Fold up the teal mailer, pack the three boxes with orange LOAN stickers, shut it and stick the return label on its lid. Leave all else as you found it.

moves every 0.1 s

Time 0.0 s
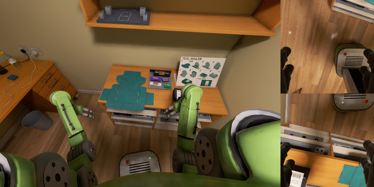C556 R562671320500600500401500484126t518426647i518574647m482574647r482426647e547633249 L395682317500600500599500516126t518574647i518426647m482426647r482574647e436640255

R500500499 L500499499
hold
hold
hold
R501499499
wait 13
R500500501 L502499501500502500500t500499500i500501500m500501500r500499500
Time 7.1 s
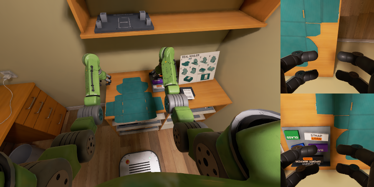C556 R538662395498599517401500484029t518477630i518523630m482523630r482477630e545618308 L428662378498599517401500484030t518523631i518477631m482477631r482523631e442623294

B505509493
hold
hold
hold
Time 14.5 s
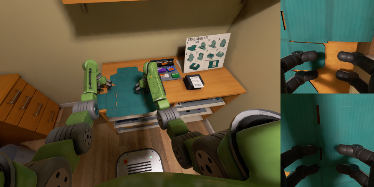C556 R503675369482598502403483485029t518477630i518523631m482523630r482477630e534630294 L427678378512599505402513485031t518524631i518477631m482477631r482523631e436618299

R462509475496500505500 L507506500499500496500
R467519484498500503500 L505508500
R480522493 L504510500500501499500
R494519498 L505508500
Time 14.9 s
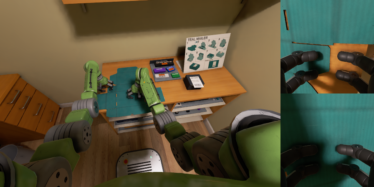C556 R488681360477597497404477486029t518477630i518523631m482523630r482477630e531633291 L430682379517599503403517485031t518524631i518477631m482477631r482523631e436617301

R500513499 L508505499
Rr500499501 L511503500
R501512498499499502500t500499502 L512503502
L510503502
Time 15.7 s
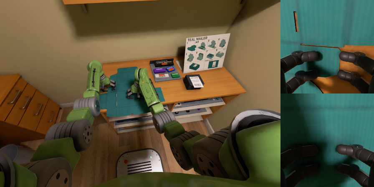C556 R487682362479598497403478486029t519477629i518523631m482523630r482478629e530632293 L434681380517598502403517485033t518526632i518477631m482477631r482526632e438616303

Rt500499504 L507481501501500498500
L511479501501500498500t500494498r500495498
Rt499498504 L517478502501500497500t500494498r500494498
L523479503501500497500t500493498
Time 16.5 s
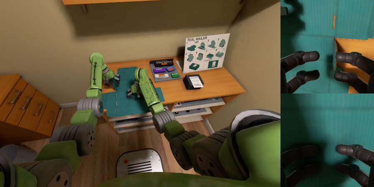C556 R487682362478598497404478486029t518478630i518523631m482523630r482478630e530632294 L449665383523597507404524486023t518519627i518481629m482480629r482519628e442616303

Rt500497504 L529512503502500497500t500502503i500500499m500501500r500501502
Rr500496503 L526518503502500497500i500498501m500498501
Rt500496504r500495503 L523521503t500504503i500495502m500495502r500505503
L519522503501500498500
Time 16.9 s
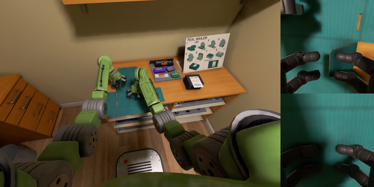C556 R487682362478598497404478485029t518478630i518523631m482523630r482478630e530632293 L460672384526596509405527487025t518521630i518480629m482480630r482520630e447618302

L513524502501500498500m500497501
Rt500496505r500495503 L508522501t500502501
L503514500
Rt500495505r500494503
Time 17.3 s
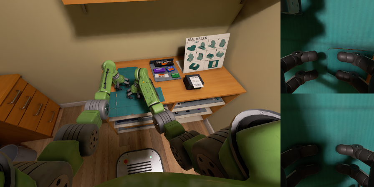C556 R487682362478598497404478485029t518478630i518523631m482523630r482478630e530632293 L464680385528596510405529487030t518523630i518477630m482477631r482523631e448619302

L500503500
Lt500502502
L499500500499500499500
Rr500494503 L495484498497500500500
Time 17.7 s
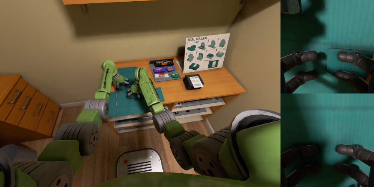C556 R487682362478597497404478485029t518478630i518523631m482523630r482478630e530632293 L464679384528596508405529487030t518523631i518477630m482477631r482523631e448618302

Rt500495505 L490467494495500501500t500502502
L487460485496500503500
L485466473497500505500t500499500
L484480461498500505500t500499499e498523474
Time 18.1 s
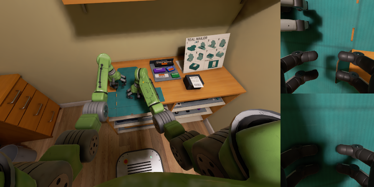C556 R487682362478597497404478485029t518477630i518523631m482523630r482477631e530632293 L458664376523597504404523485031t518524632i518477630m482477631r482523631e447619300

L483496454499500505500e497530467
Rt500494505 L482506451498500504500t500499499
Rr500494503 L481510452498500503500
L480514453
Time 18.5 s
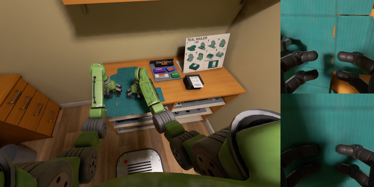C556 R487682362478597497404478485030t518477630i518523631m482523630r482477631e530632293 L451667355518598504403518485030t518523631i518477630m482477631r482523631e446631283

Rr500494503 L479517454
L478518455
L478518456
Rr500494503 L478519457
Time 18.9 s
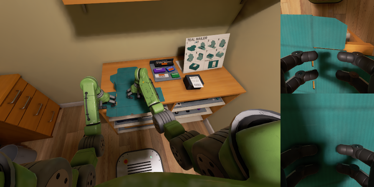C556 R487682362478597497404478485030t518477630i518523631m482523630r482477631e530632293 L442674335518598504403518485030t518523631i518477630m482477631r482523631e445639265

L481521461
L490523476
L500523491
L507514500
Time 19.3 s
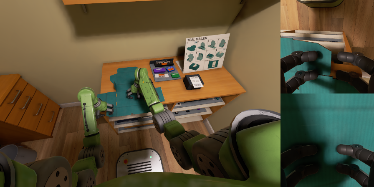C556 R487682362478597497404478485030t518477630i518523631m482523630r482477631e530632294 L439682326518598503403518485030t518523631i518477630m482477631r482523631e445645254

L511505502
L512503502
L511502502
Rt499495505 L507500501
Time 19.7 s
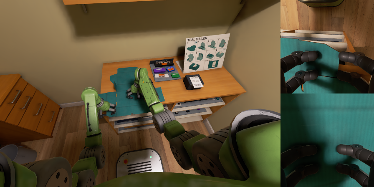C556 R487682362478597497404478485030t518477630i518523631m482523630r482476631e530632294 L442683327517599503403517485033t518526631i518477630m482477631r482525630e446645254

L504498501
L504492501t500496499
L504486501500500499500t500495498r500496500
L507481501500500498500
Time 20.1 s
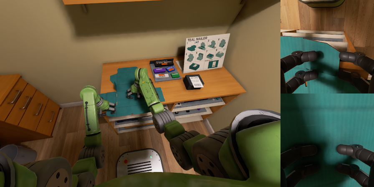C556 R487682362478597497404478485030t518477630i518523631m482523630r482476631e530632293 L443678327518598503403518485033t518526632i518477630m482477631r482526631e446644254

Rr500495503 L511479502500500497500t500494498r500495500
Rt500495506 L517478503500501497500t500494497r500495499
L522479504500501497500t500493497r500494499
Rt500496506 L527484504500500496500
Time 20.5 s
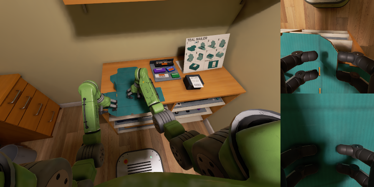C556 R487682362478598497404478485030t518477631i518523631m482523630r482476631e530632294 L448670328520598504403521485030t518523631i518477630m482477631r482524629e447638256

Rt500496505r500496503 L530490505499500496500t500495498
L532498505499500497500r500498503
L531504505499500497500r500502504
L529510505500501497500t500503501r500505506
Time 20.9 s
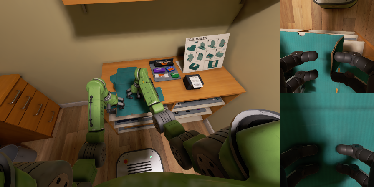C556 R487682362478597497404478485029t518478631i518523631m482523630r482477631e530632294 L462667330524597504404525485026t518518629i518477630m482477631r482516628e449636257

L526516504500501497500t500504502r500509507
Rr500495502 L522519504500500497500r500506504
Rt500494505 L518522504500500497500t500502501r500504501
L513523503r500503500
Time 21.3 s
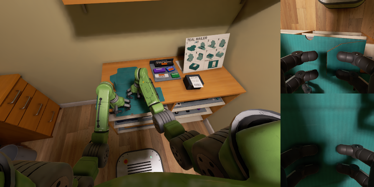C556 R487682362478597497404478485029t518478631i518523631m482523630r482477631e530632294 L471676331528596504405528486029t518522631i518477630m482477631r482523633e450641257

L508522501
L503514500
L501505500r500501499
Rr500496502 L501503500500500499500
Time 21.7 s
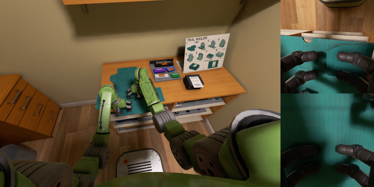C556 R487682362478597497404478485030t518477631i518523631m482523630r482476631e530632294 L472680331528596505405528486030t518522630i518477630m482477631r482524630e451643256

hold
Rt501494504 Lt500501501
R503511497 L500500501r500501502
R510496498 L497488501499500500500
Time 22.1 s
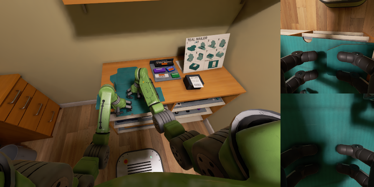C556 R487681361478597497404478485030t519477631i518523631m482523630r482476631e530632293 L472679331529596504405529486030t518523631i518477630m482477631r482524631e451643255

R520480497 L492473503499500502500
R533476497501500500500r500499500 L490466509500500503500r500500501
R543482493501500498500t499503497r500503498 L490468515500500503500r500499500
R547490492500500497500t499505496 L493479524r500498499
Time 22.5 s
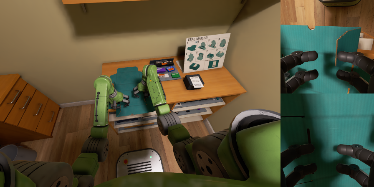C556 R502674359479598497403479485034t519473633i518523631m482523630r482475631e535632290 L468666336525597504404525486031t518523631i518477630m482477631r482524632e451636261

R547493492500500497500r500503499 L498492531500500501500
R546496487500500497500 L502505535500500501500
R542498478500500497500 L505513535
R537500469t500501500 L506520529
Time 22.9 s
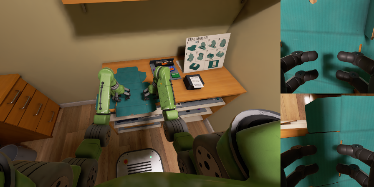C556 R519672354482598498403482485031t518476631i518523631m482523630r482477631e542633282 L468668349524597503404524486031t518523631i518477630m482477631r482523631e451633274

R530503463 L507524522
R520512466 L506527515
R512521473 L505528510
R504524485 L503525505
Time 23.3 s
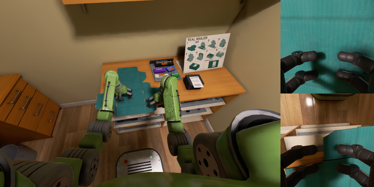C556 R529679340482598498403482485030t518477631i518523631m482523630r482477631e546637268 L471681358524597503404524486031t518523631i518477630m482477631r482523631e452634280

R497522494 L501520501
R492513498 L500514499
R489505499 Lt500501501
R489502499 Lt500501502r500502501
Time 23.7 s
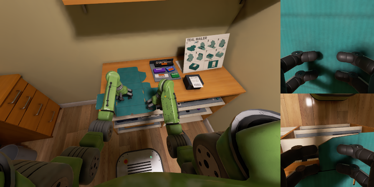C556 R525683340483599498403483485030t518477631i518523631m482523630r482477630e545640268 L470682359522598504404522485029t519522629i518477630m482477631r482521630e452634282

R490502499
R494500500 Lt500502503r500503502
R496497500t500502499
R497492500499500501500t500503499r500503500 Lt499502503r500504502
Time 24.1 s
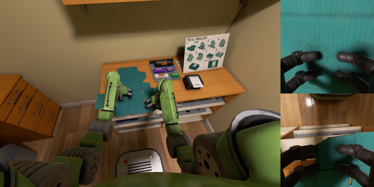C556 R524682339483599498403483485033t518474632i518523631m482523630r482474631e544640267 L470682359521598504403522485029t519522629i518477630m482477631r482521630e452634282

R496485500499500502500t500504498
R493480500t500505498r500504499 Lt499502504
R490479500500500502500r500505499 L501512497r500504503
R484478499499500503500t500506498 Lt500502504r500504503
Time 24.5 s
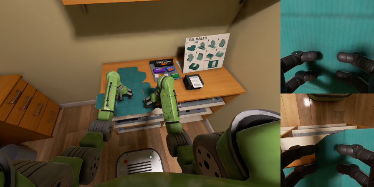C556 R521674339481598498403480485032t518474631i518523631m482523630r482475631e544637268 L470682359521598504404522485029t518522630i518477630m482477631r482522630e452634282

R479479498499500503500t500504498i500497499m500498499r500505498 Lt500503504r500504503
R473483497499500503500t500505498i500494498m500495498r500507497 L501513497500500497500
R470490496499500503500 Lr500505503
R468497496499499504500m500495499 L501513497t500503504
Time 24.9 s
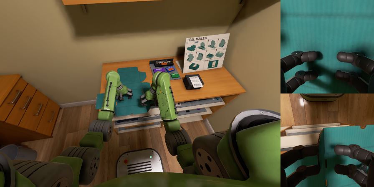C556 R511666338477597498404477485021t518481627i518518629m482519628r482481627e543634270 L470682360522598504404522485029t518522630i518477630m482477631r482522630e452634282

R469503496499499504500t500500502m500498500
R471511496499500503500t500498503i500501500m500501501r500500503
R474517497499500503500t500496504i500502501r500497504 Lt500503505
R478519498t500496502i500505502m500506502r500494503 Lt500504505
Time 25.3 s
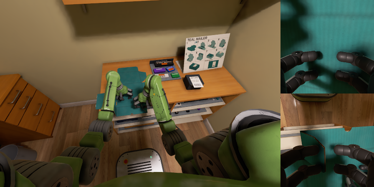C556 R499671336473596496405473485023t518480630i518519629m482518629r482481629e540638271 L471682359521598504404522485029t518522630i518477630m482477631r482522630e452634282

R482522498499500502500i500505502r500494503 Lr500506503
R487524499499500502500r500494502
R492522499500500502500 L501513497
R496513500r500497501 Lt500505505r500506503
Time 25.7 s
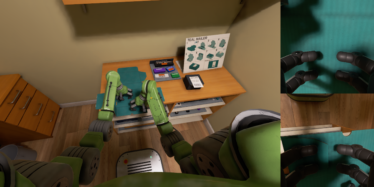C556 R494680335471596496405471486029t518477630i518523631m482523630r482476630e539642270 L471682359522598504404522485029t518522630i518477630m482477631r482522630e453634282

hold
Lr500506503
hold
R501500501t500500501r500499502
R505484503500500499500 Lt500505505
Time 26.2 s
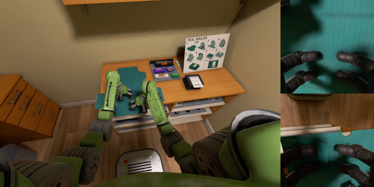C556 R494679335472596496405471486029t518477631i518523631m482523630r482476631e540643270 L471682359522598504404522485029t518522630i518477630m482477631r482523630e452634282

R510467507500500498500 Lr500507503
R513461517500500496500 Lt500506505
R514465528500500495500r500502499e495466525 Le498506494
R515480540500500495500e495468531 Le498507494
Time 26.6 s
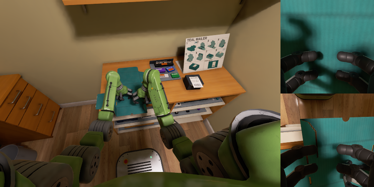C556 R500665344477597497404477485030t518477631i518523631m482523630r482476632e538634277 L471683360522597504404522485030t518523631i518477630m482477631r482523631e452635282

R515496547501500495500e495480537
R516506550501500496500e496488537
R518509550501500497500
R520513548501500498500
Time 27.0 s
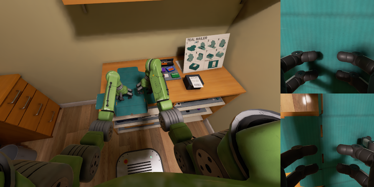C556 R507666365482598496403482485030t518477631i518523631m482523630r482477631e536626293 L471682359522598504404522485030t519523630i518477630m482477631r482523631e452635282

R521516547 Lr500506503
R522518546
R521518546 Lt500506505
R520519544
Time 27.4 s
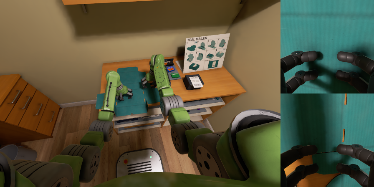C556 R516674385482598496403482485030t518477631i518523631m482523630r482477631e538620309 L471682359522598504404522485030t519523630i518477630m482477631r482523631e452635282

R518520540
R510523525
R500523510
R492515502
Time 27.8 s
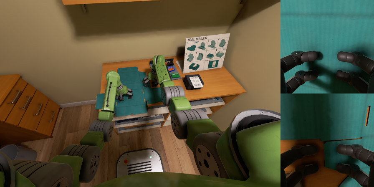C556 R519683393482598497403482485029t518477631i518523631m482523630r482477630e539613319 L471682359522598504404522485030t519523630i518477630m482477631r482523631e452635281

R488505500
R488504498 Lt499506505
R490503498
R493501498500500500500
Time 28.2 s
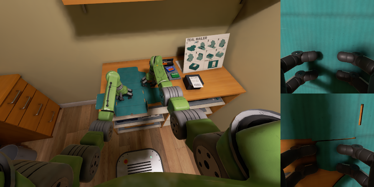C556 R516683393483599498403483485031t518475631i518523631m482523630r482475631e537613319 L470682359522598504404522485030t518523630i518477630m482477631r482524631e452635282

R496499499t500501500
R496493499t500502499
R496486499499500502500t500503499r500503499 Lr500505503
R493482498
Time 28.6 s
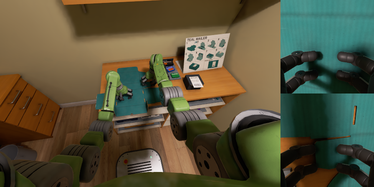C556 R515679393482598497403482485032t518474632i518523631m482523630r482475631e537613318 L471682359522598504404522485030t518523630i518477630m482477631r482524630e452635281

R489480498500500502500t500504498r500504499 Lt500506506
R483479497500500503500t500505498
R478480496500500503500r500505498
R473484495501500503500t500505499
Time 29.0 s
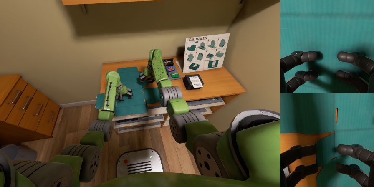C556 R509668392479598499403479485030t518477629i518523631m482523630r482477630e536612318 L470682359522598504404522485030t518523631i518477630m482477631r482524631e452635282

R469490495501500503500 Lr500504503
R468498494500500504500
R469505494500500504500t500500502r500500501
R470513494501500503500t500498503r500498502
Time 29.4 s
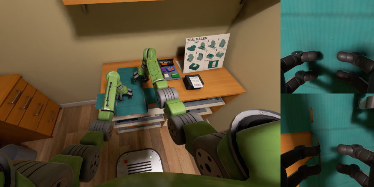C556 R496666390474597500405475484024t518483627i518523631m482523630r482482628e531613316 L471682360522597504404522485030t518522631i518477630m482477631r482523631e452635282

R473519495501500503500t500496504r500496503
R477522496t500496504r500496502 Lt500507505
R481522498500500502500t500497502
R486525498500500502500t500497502
